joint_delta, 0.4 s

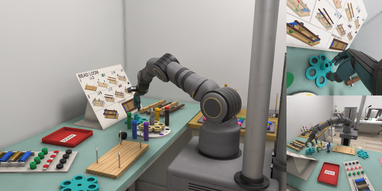R joints 18 63 -38 58 39 32 -5, 566 -394 86, 1 -1 -100, 65 -76 1, 34, tips 12 17 104, 17 63 105, 3 64 105. Torso joints 538. Base. Camera -102 894 501, 43 -87 -23, -90 -44 -1

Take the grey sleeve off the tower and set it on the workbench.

R338271417831453438504503t501497501i500501500m500501500 B500500500
